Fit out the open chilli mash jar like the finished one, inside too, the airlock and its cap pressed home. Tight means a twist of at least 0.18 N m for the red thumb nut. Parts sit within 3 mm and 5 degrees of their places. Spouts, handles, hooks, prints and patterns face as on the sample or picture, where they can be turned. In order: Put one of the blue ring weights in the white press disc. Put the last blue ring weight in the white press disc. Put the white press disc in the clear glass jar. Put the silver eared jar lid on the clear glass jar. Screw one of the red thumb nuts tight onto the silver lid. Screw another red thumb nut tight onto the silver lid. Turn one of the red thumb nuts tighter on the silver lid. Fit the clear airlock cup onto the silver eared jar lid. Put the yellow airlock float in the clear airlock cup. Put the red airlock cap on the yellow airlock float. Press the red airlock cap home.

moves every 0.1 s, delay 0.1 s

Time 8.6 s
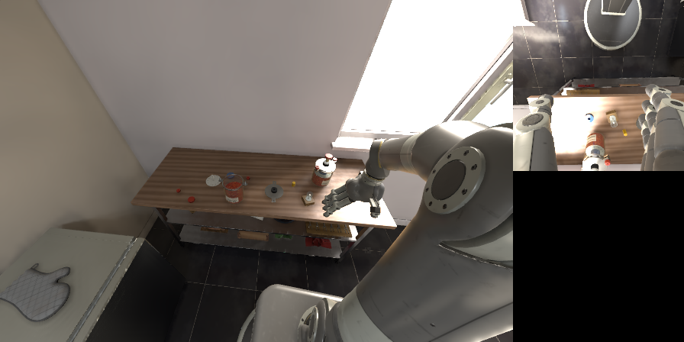C544 R595645343500600500401500517152t500408676i530590678m500590678r470590678e555527267

hold
Ri500503499r500503499
Ri500513494r500513494
Ri500520490r500520490
Ri500527483r500527483
Ri500521485r500521485
Ri500513489r500513489
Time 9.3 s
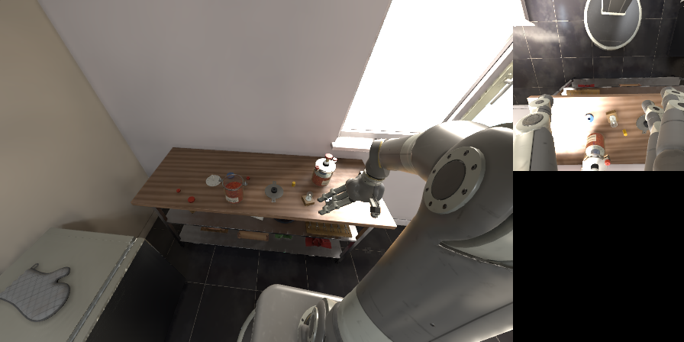C544 R595645343500600500401500517152t500407676i530618663m500590678r470618663e555527267

Ri500507494r500507494
hold
hold
B503500504
B512500513
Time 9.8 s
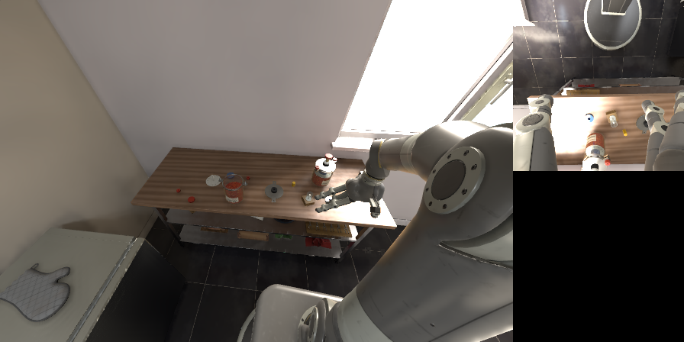C544 R595645343500600500401500517152t500407676i530625657m500590678r470625657e555527267

B524501526
B535501539
R499501503 B545502548
B553503557
B558503563
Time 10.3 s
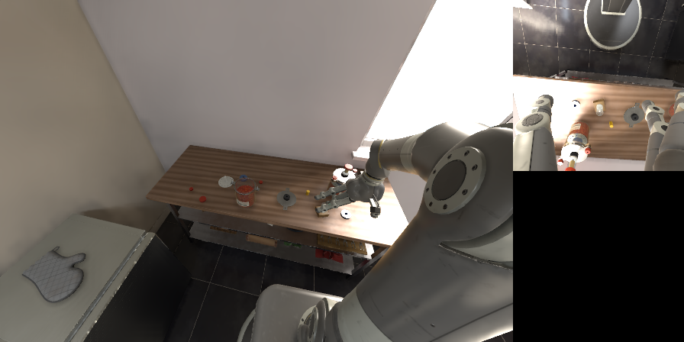C544 R595645343500600500401500517152t500407676i530625657m500590678r470625657e555527267

R499500502 B562504566
R499500501 B563504569
B562504567
B559504563
B554503558
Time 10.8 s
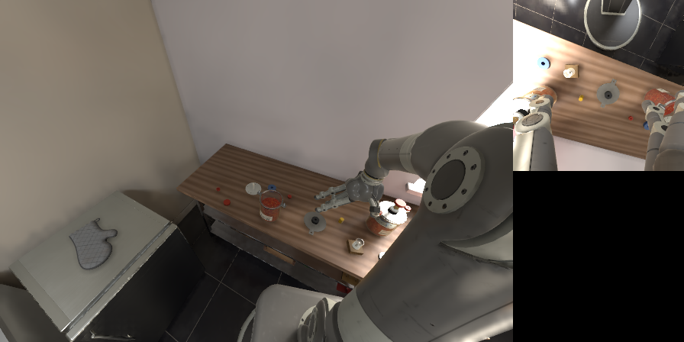C544 R595645343500600500401500517152t500407676i530625657m500590678r470625657e555527267

B545502548
B536502539
R500499497 B526501529
B514501514
R502500498
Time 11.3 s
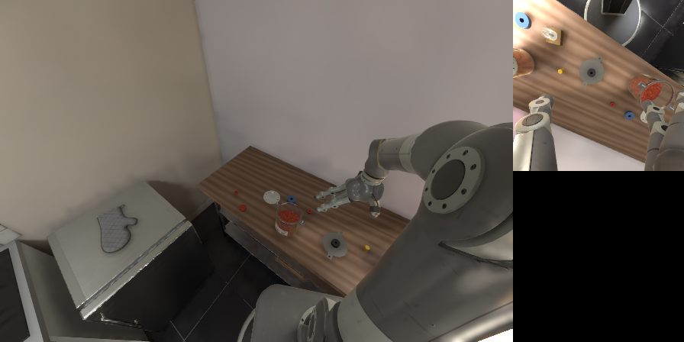C544 R595645342500600499401500517152t500407676i530625657m500590678r470625657e555527266

hold
R500499498
hold
hold
hold
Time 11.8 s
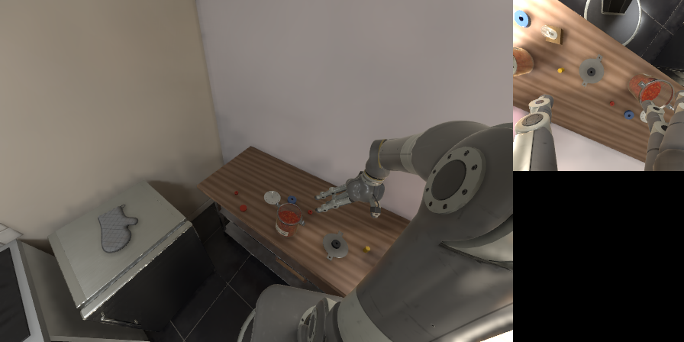C544 R595645343500600500401500517152t500407676i530625657m500590678r470625657e555527266

hold
R500501496500504500500t500507500m500493500
R500503490500510500500t500512500m500488500
R500504481500517500500t500511500m500489500
R501506474500524500500t500509499m500490499
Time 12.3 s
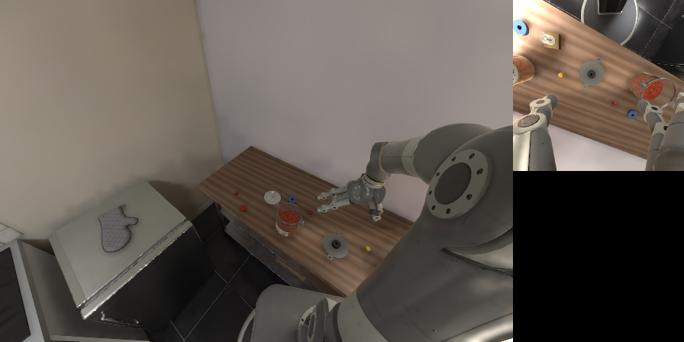C544 R595646338500600500405500532137t500418677i530625657m500579679r470625657e554526264

R502509466500532500500t500507499m500489499
R503511460500538500500t500507500m500489500
R506511456500542500500t500507500m500488500
R508512456500543500500t500507500m500488500
R511513457500542500500t500508500m500488500
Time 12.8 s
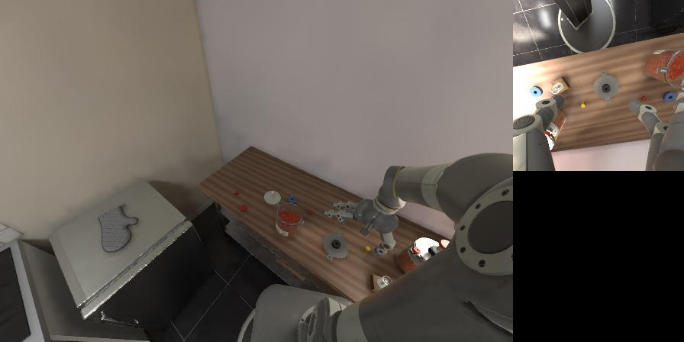C544 R598652316500600501451499587109t500428676i530625657m500561678r470625657e550525251

R514514459499542500500t500508499m500495500
R518515460499542500500t500509499m500495500
R522516461499541500500t500509500
R527516462500541500500t500509500
R532516465500540500500t500501501i500499501m500493500r500499501
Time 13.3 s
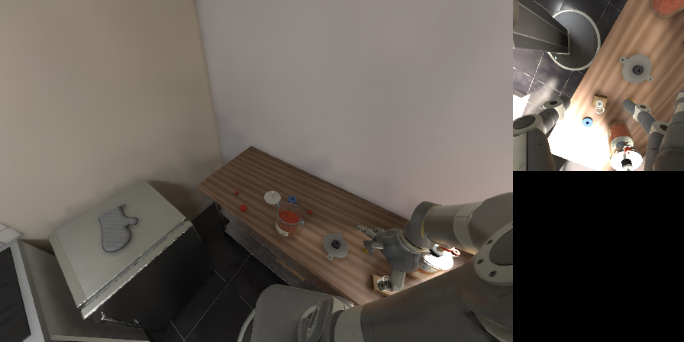C544 R611661292500600501538499592088t500441676i530625657m500553678r470625657e551525249

R538518468499538500500t500510500i500494505m500478498r500494505
R545519472499535499500t500503500i500500501m500501500r500500501
R551519478499531499500t500503499
R555518482499528499500t500501500m500510501
R558518488500523499500t500501500m500505500
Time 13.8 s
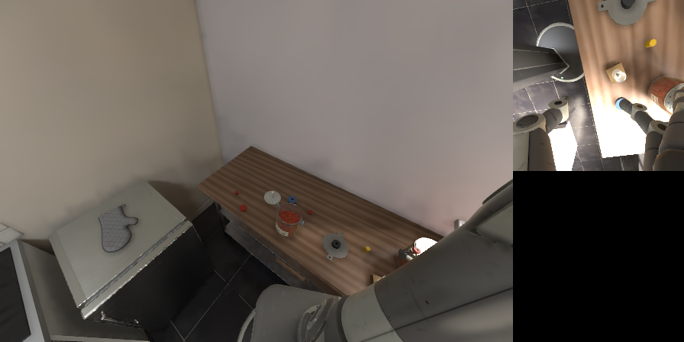C544 R635671279499600500583500556082t500445676i530624658m500551678r470624658e570529265

R558519493500518499500t500501500i500501499m500502500r500501499
R553523497500514499500t500499500
R545528500500510499500
R533539502500505499500
R523549503500502498500
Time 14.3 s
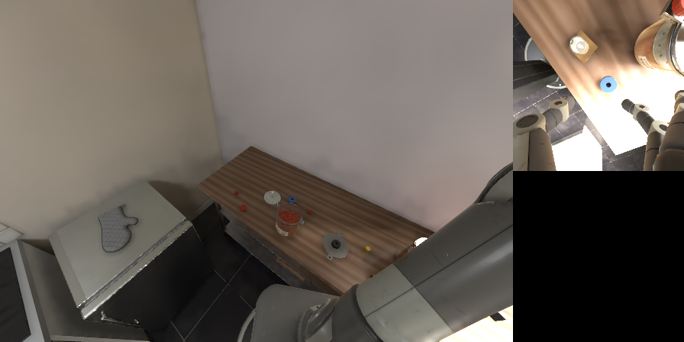C544 R662689277499600500595501532084t500445676i530624657m500552678r470624657e596543278

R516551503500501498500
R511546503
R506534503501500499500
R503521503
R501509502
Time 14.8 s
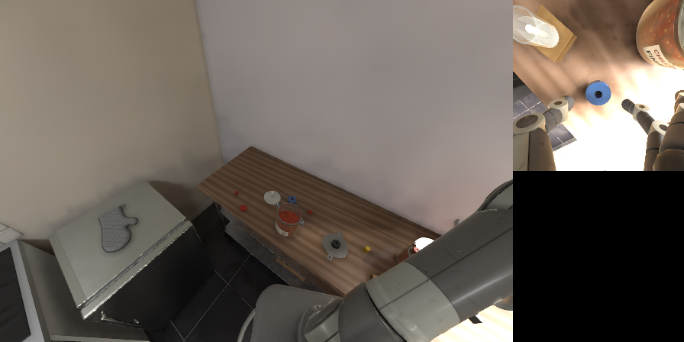C544 R666708277499600500595501531084t500445676i530624657m500552678r470624657e611557282

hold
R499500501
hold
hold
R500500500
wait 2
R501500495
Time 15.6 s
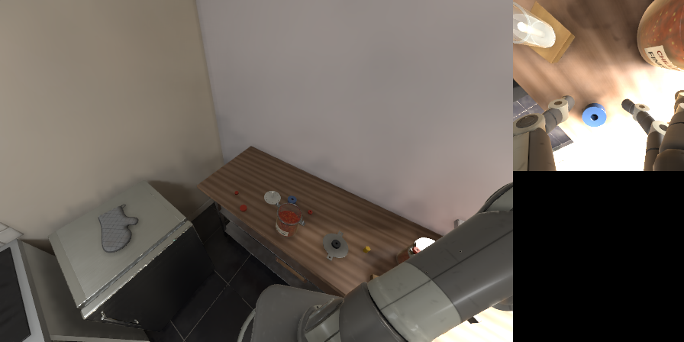C544 R666708278500600500595500531084t500445676i530624657m500552678r470624657e612557282

R502500488
R503499480
R504498475
R504499477
R503500483
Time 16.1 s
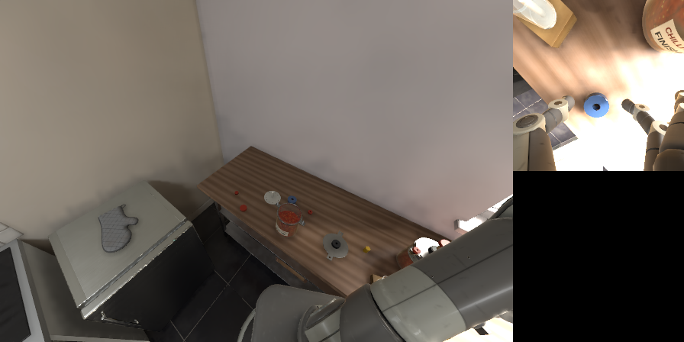C544 R668708268500600500595500531084t500445676i530624657m500552678r470624657e614556276

R502503492
R501506497
R500505500
hold
hold
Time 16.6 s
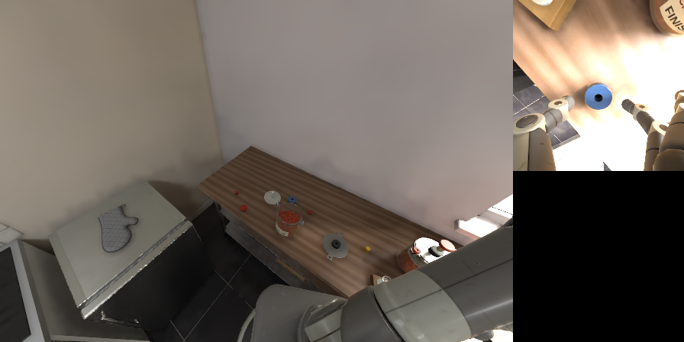C544 R669710265500600500595500531084t500445676i530624657m500552678r470624657e616558275

hold
hold
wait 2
R500506500t500508500m500492500
R500513500t500512500m500488500
R500513500t500512500m500488500
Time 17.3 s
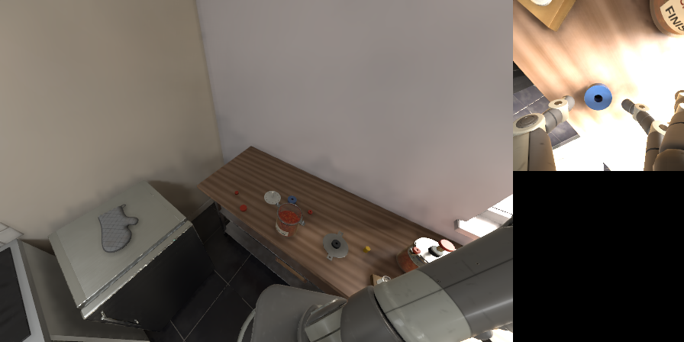C544 R669712265500600500595500531072t500450676i530625657m500546678r470624657e617559275

R500509500t500512500m500488500
R500504500t500507500m500494500
R500501500t500504499i500499501m500494499r500499501
Rt500508498i500495505m500488497r500495505
Rt500512497i500493506m500481495r500493506
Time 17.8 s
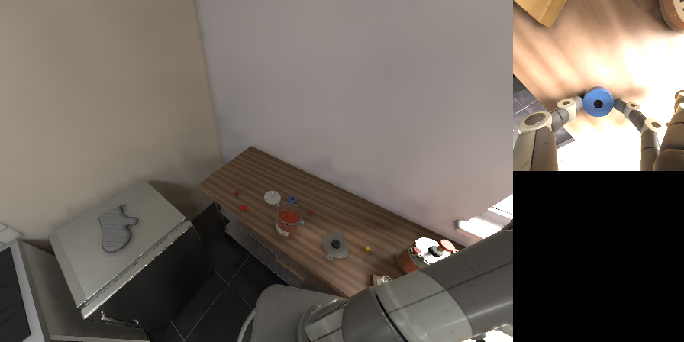C544 R669715265500600500595500531051t500461676i530624658m500535678r470623658e619561274

Rt500512498i500493506r500493506
Rt500512498i500492506r500492506
R500499500i500492506m500483496r500492506
R499493500i500492506r500492506
R496485502i500492505r500492505
